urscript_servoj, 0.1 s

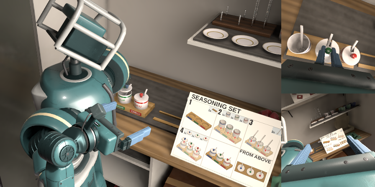R joints 48 48 31 132 -62 89 19, 278 -225 569, 45 88 -15, 88 -47 -11, 110. L joints -39 -4 86 132 -145 84 16, 5 587 134, 13 54 -83, 98 -20 2, 18. Torso joints 503. Base. Camera 476 -875 1089, -21 81 -55, 96 28 4
servoj([0.8395, 0.8330, 0.5437, 2.3121, -1.0753, 1.5597, 0.3347]) # right
rq_move(0) # right
servoj([-0.6736, -0.0686, 1.4956, 2.3091, -2.5247, 1.4643, 0.2773]) # left
rq_move(214) # left
set_torso([0.503])
set_base([0.000, 0.000, 0.0000])

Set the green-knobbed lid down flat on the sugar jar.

servoj([-0.6706, -0.0760, 1.4883, 2.2979, -2.5310, 1.4470, 0.2686]) # left
rq_move(228) # left
set_base([0.000, 0.000, -0.0004])
